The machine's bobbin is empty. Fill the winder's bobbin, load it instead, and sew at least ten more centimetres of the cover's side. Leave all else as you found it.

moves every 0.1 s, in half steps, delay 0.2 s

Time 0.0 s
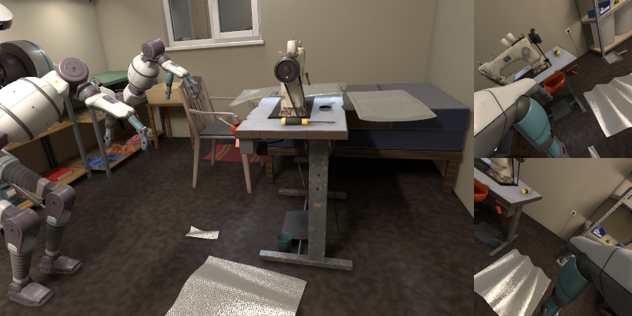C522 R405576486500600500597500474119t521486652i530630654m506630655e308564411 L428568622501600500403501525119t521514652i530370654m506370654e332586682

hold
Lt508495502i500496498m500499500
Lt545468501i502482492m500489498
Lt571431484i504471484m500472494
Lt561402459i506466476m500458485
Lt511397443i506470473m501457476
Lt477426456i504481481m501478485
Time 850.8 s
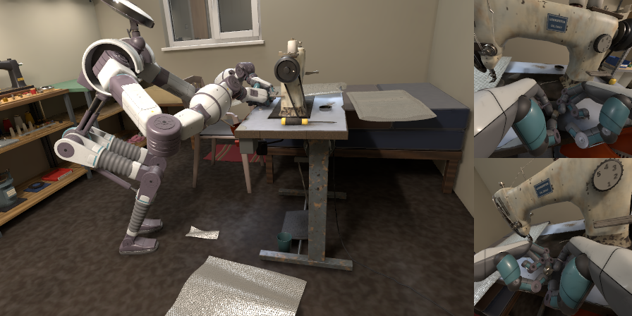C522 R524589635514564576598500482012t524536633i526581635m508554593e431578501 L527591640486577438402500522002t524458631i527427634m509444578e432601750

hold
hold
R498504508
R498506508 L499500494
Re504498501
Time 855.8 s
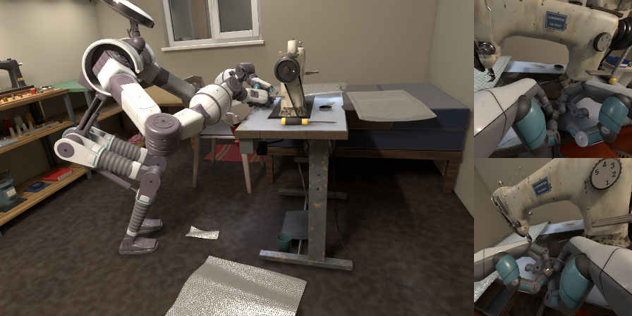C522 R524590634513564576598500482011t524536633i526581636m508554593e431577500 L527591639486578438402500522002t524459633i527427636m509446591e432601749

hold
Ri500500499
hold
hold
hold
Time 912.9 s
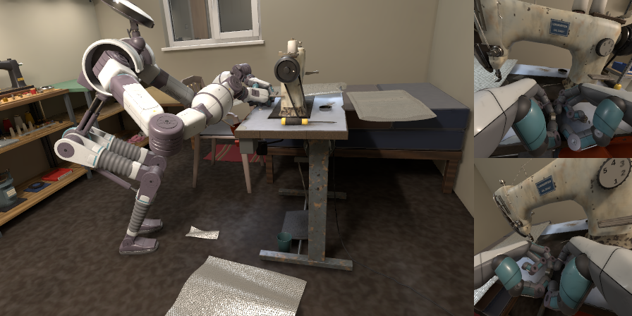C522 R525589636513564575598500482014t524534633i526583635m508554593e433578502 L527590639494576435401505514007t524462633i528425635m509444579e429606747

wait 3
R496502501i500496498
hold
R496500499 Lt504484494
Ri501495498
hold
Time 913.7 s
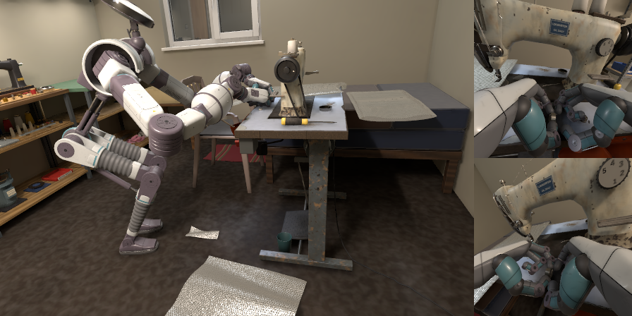C522 R525590636513564575598500482014t524534633i526583635m508554593e433578502 L527590639494576436401505514007t524462633i528425635m509444579e429606747

hold
hold
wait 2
R496502499i501494498
hold
hold
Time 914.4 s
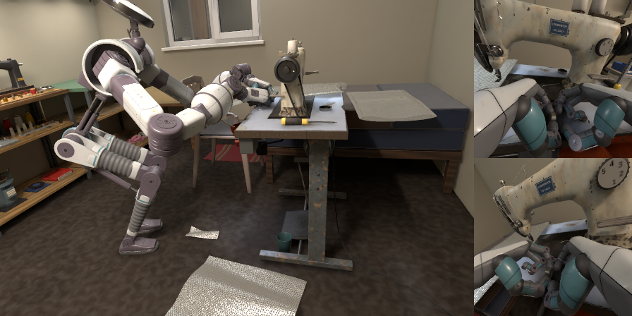C522 R524590636513564575598500482014t524534633i526583635m508554593e433578502 L527590639494576436401505514007t525462633i528425635m509444579e429606747

Ri500499500 Lt502486494i501512494
Ri499504501 Lt502489495i501509495m500500499
hold
Ri499503501 Lt501489496
R499496498i500501501
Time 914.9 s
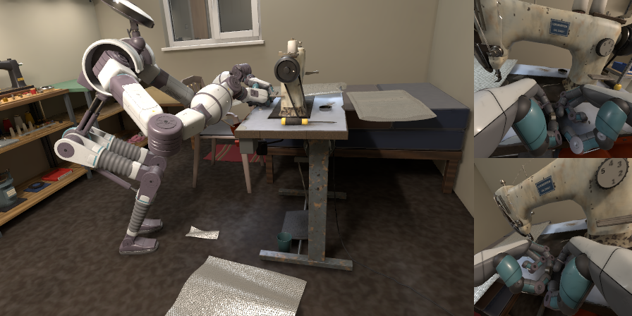C522 R524590636513564575598500483013t524534633i526581634m508554593e432578502 L527590639494576436401505514007t526461633i527424635m509444578e429606747

R498492491e498486491
R497488487
R497486487
R497486487
R497486487
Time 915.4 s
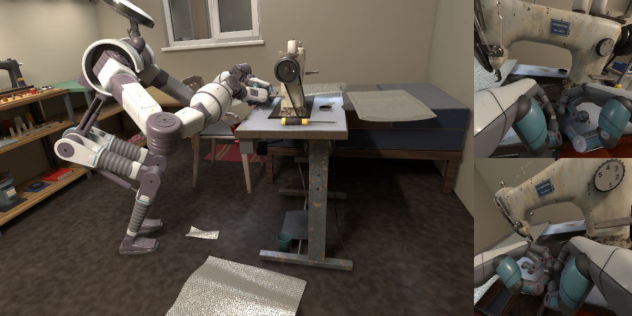C522 R523588634513564575598500482013t524534633i526582635m508554593e432576500 L527590639494576436401505514007t526461633i527424635m509444578e429606747

R496490489
hold
hold
hold
R490486491491500502500
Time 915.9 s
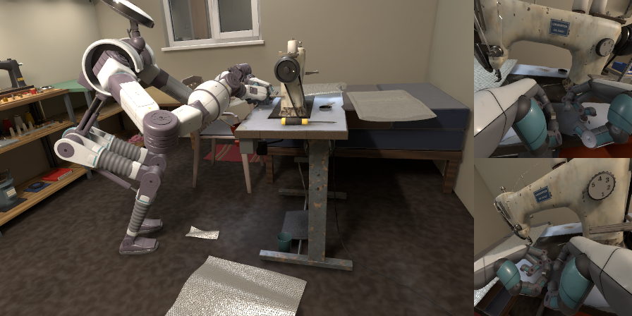C522 R523586632513564575598500482013t524534633i526582635m508554593e431574498 L527590639494576436401505514007t526461633i527424635m509444578e429606747

R478470480483502504500
R467448467472502506500
R461440458466502506500
R463432442463502508500e513424480
R466432428463500508500e502420474
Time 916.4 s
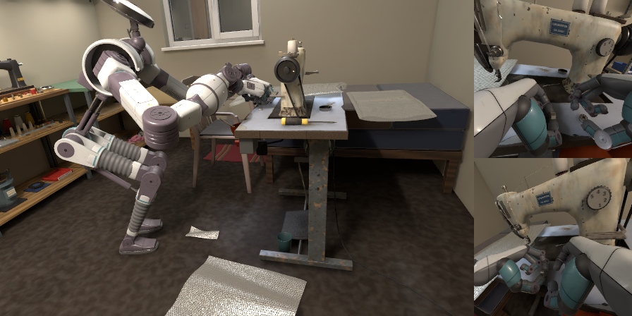C522 R518579627512574566598500481014t524534633i526582635m508554593e433565496 L527590639494576436401505514007t526461633i527424635m509444578e429606747

R472430417466500506500e491424469
R478434410470498507500e481434469
R481440407476498507500e464440463
R482448401480500506500
R481458397485500503500
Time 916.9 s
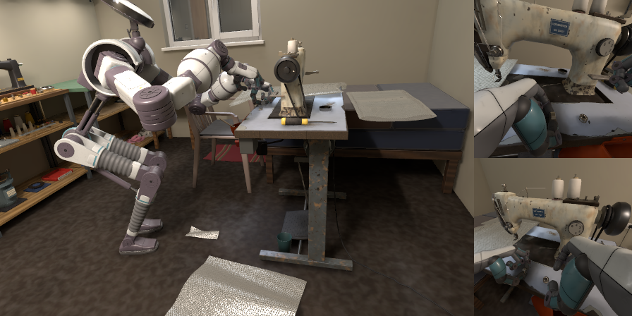C522 R510562604508591541598500481014t524534633i526582635m508554593e429548488 L527590639494576435401505514007t526461633i527424635m509444578e429606747

R482468395491500502500
R485478410495500503500
R490484430
R496490464498500501500
R499496485498500500500
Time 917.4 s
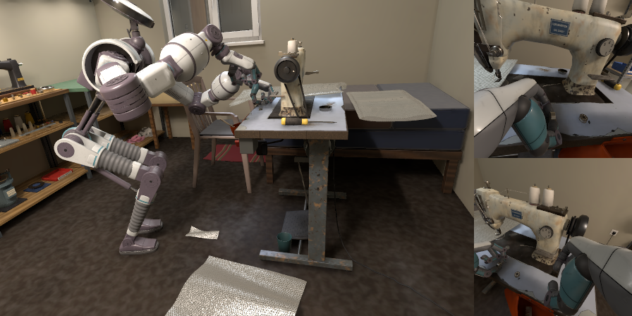C522 R505555582507594534598500480014t524534633i526582635m508554593e410537477 L527590639494576435401505514007t526461633i527424635m509444578e429606747

R500502500 Lt500490496i502511495m500500501
hold
hold
Rt500503500i500496500
Rt500505500i500495500
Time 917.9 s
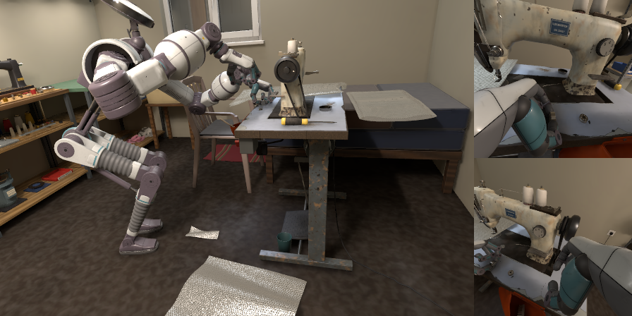C522 R505554579507594534598500480014t524534633i526582635m508554593e409537476 L527590639494576436401505514007t525461633i527424635m509444579e429606747

Ri501495500
Ri501496500
Ri500498500
Rt500501500
Rt500499500i500498500
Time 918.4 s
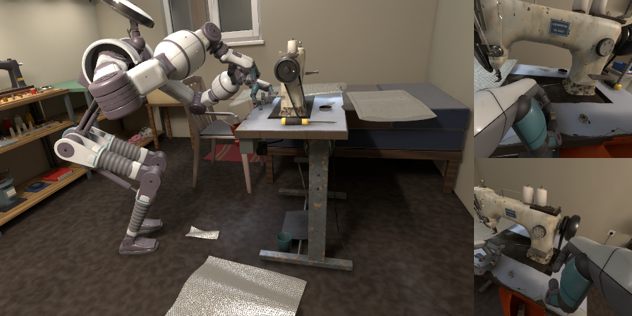C522 R505554579507594534598500480005t524540633i527576635m508554593e409537476 L527590639494576436401505514007t525461633i527424635m509444579e429606747

Rt500501499i500496499m500500498
Rt500499500i500500499m500500499
Rt500502500i500502500m500500501
Rm500500501
hold
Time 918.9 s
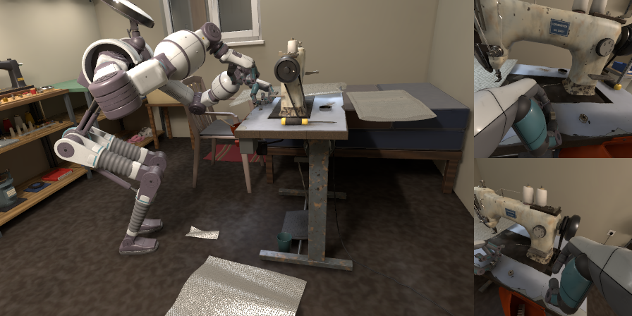C522 R505554579507594534598500480004t524540633i527575635m508554592e409537476 L527590639494576436401505514007t525461633i527424635m509444579e429606747

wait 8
Rt500503500i500497500
Rt500505500i500495500
hold
Rt500503500i501495500
Rt500503500i501495500
